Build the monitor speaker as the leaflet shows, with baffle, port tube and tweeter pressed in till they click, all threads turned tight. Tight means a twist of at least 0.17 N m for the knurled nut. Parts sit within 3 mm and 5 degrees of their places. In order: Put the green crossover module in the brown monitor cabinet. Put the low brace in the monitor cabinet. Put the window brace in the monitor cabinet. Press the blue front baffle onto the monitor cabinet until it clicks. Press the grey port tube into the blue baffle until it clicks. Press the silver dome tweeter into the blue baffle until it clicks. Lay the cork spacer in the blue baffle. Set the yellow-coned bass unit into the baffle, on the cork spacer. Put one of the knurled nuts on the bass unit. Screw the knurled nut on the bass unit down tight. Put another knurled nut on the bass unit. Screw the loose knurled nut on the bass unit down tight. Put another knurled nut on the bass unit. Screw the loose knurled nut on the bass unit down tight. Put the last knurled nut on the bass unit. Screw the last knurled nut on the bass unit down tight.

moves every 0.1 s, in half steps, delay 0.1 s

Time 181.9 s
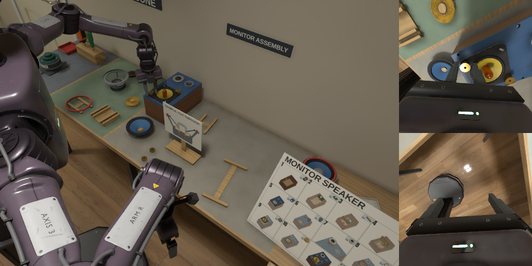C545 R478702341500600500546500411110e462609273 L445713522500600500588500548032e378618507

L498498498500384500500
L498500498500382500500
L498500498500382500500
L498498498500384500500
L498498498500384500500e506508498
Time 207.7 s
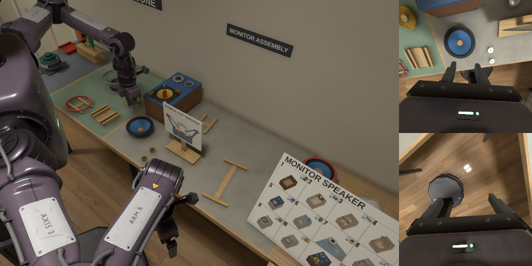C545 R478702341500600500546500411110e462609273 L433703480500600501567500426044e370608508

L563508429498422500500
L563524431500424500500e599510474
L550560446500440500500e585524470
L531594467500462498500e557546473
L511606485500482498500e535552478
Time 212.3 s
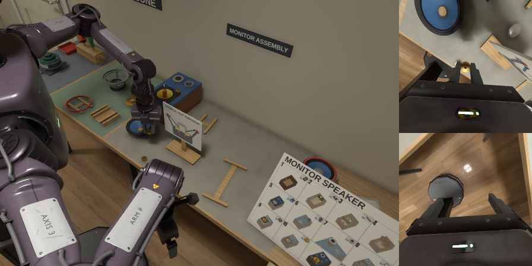C545 R478702340500600500546500411110e462609273 L451713461501600500600499494022e397616501

L483436569498496502500e455446518
L475476603500494500500
L473496621500492500500
L478500625500492500500
L487500621500492500500
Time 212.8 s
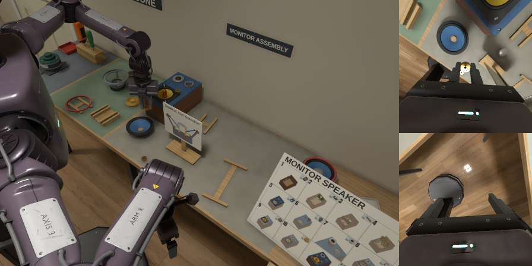C545 R478702340500600500546500411110e462609273 L446701485500600500600500499022e382606506

L499500620502492500500
L513500618502492500500e514494497
L525500617500492500500
L537496614502492500500
L541500610502492500500
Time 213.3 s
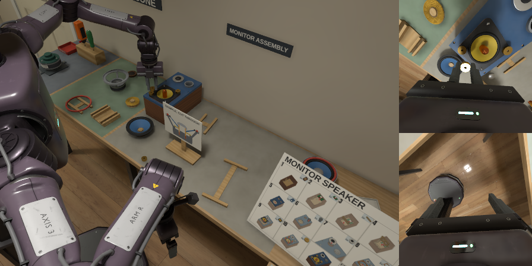C545 R478702340500600500546500411110e462608273 L450702519500600499600501507022e380605507

L538506596502492498500
L534516581502494500500
L520526549502496500500
L509534520
L500526504
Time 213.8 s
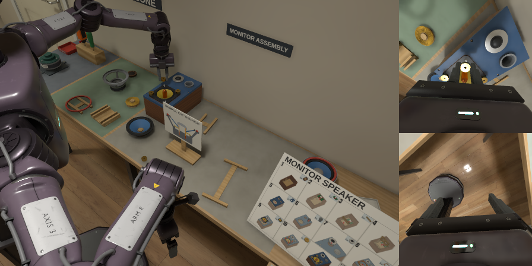C545 R478702341500600500546500411110e462609273 L459706540500600500599500512022e400611500

hold
hold
hold
hold
hold
hold
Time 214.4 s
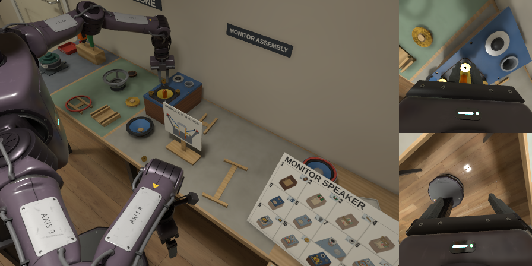C545 R478702341500600500546500411110e462609273 L459709540500600500599500512022e402613499

L496498494
hold
L496498496
hold
hold
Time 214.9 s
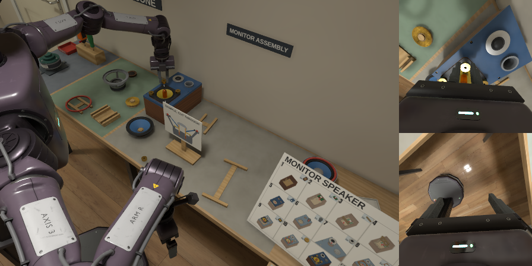C545 R478702341500600500546500411110e462609273 L459709540500600500599500512022e401613499

L496500498
L496504498
L496508498
L498510498
L498510498
L496510498
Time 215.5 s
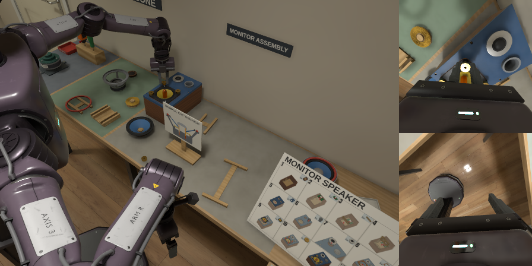C545 R478702341500600500546500411110e462609273 L459711540500600500599500512022e402614499

L496512498
hold
hold
L498502498500544500500
L498500498500586500500
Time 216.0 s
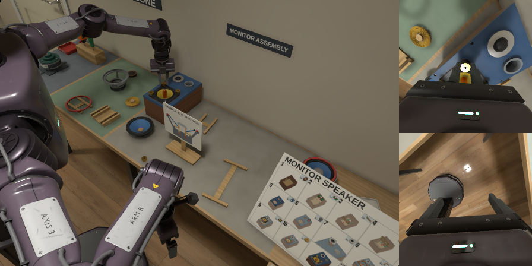C545 R478702340500600500546500411110e462609273 L459712540500600500600500508022e403615498

L498500498500600500500
L498500498500602500500e508498496
L498500496500602500500
L498500496500602500500e506506496
L496500496500602500500
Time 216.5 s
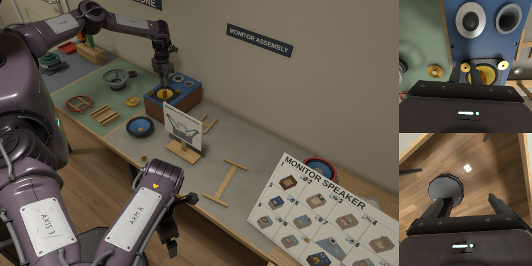C545 R478702341500600500546500411110e462609273 L459712540500600500564500423022e403612498

L496500496498602500500e510508496
L496500496498602500500
L496500496500600500500e504508496
L496500496500600500500
L496500496498602500510
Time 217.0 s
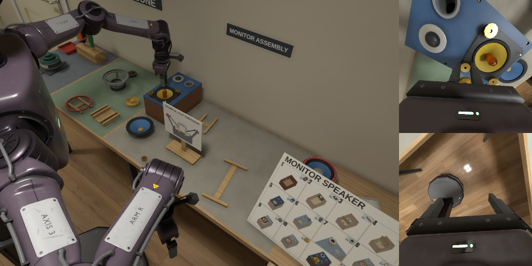C545 R478702340500600500546500411110e462609273 L459712540500600500473500404022e403612498

L496500496500602500500e510494498
L496500496500586500500
L496500498498508500500
L496500498500426500500
L498500498500390500500
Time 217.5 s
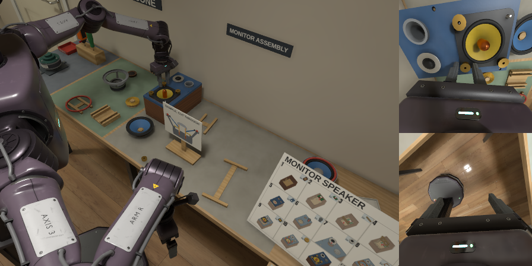C545 R478702340500600500546500411110e462609273 L459713539500600500431500428032e403611498

L496498500500384500500
L498498498500384500500
L496498498500382500500
L496498498500382500500
L496498498500384500500
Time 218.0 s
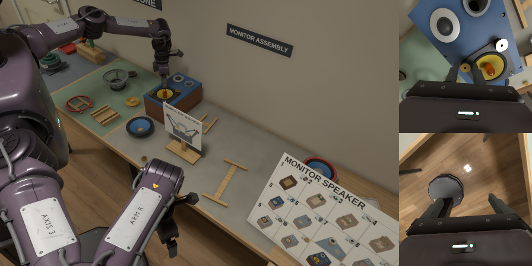C545 R478702341500600500546500411110e462609273 L459713540500600500535500406032e403617498

L496498498500384500500
L496498498500384500500
L496498496500384500500
L496498496502384502500
L496498496500384502500
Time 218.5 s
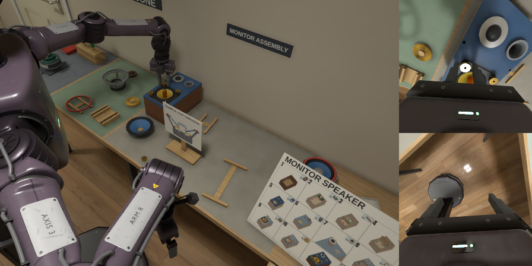C545 R478702341500600500546500411110e462609273 L459713540500600500599500490032e402621498

L496498496500384500500
L494500496500382500500
L496498496500382500500
L496498496500384500500
L496498496502384500500
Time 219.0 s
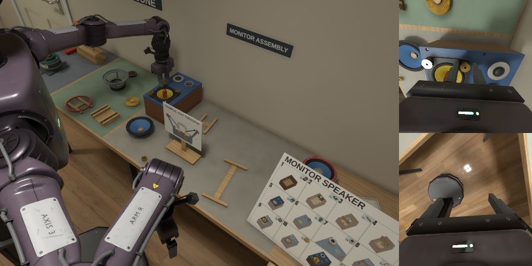C545 R478702341500600500546500411110e462609273 L459713540500600499552501585032e403624497

L496498496502382500500
L496498496500384500500
L496498496500384500500
L496498496500384500500
L496498496500384500500
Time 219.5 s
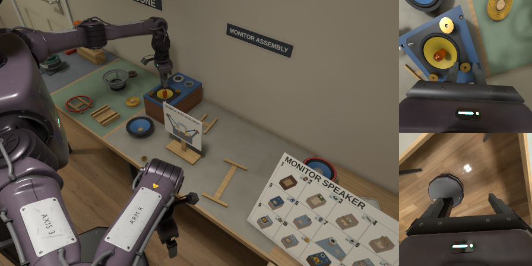C545 R478702341500600500546500411110e462609273 L459713540499600500446500584032e402627496

L496498496500384500481
L496498496500382500500
L496498496500400500500
L496498496500482498500
L496498496500570498500
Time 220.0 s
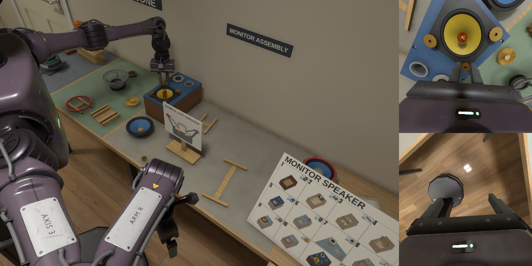C545 R478702341500600500546500411110e462609273 L459713540499600500400500504022e403629495

L496498496500610500500
L496498496500618500500
L496498496500618500500
L496498496500618500500
L496498496500618500500
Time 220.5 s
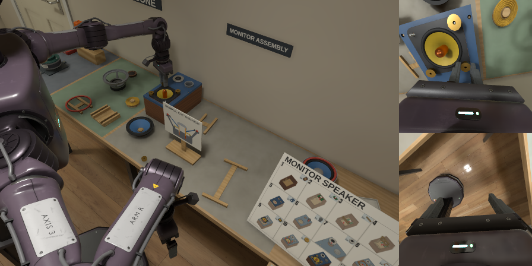C545 R478702340500600500546500411110e462609273 L459713540500600500452500588022e403627496

L496498498500616500500e508484498
L494498498500616500500
L494498498500616500500
L496498498500616500500
L496498498500618500500
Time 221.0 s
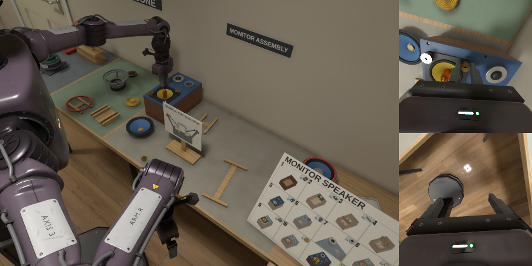C545 R478702340500600500546500411110e462609273 L459713540500600500558500581022e402624497

L496498498500618500500
L496498498500616500500
L496498500500616500500
L496498500500618500500
L496498500500616500500
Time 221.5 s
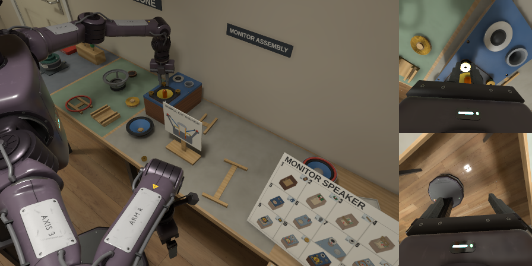C545 R478702340500600500546500411110e462609273 L459713539500600500599500483022e402622498

L496498500500616500500
L498498500500616500500
L498498498500618500500
L498498498500618500500
L498498498500616500500
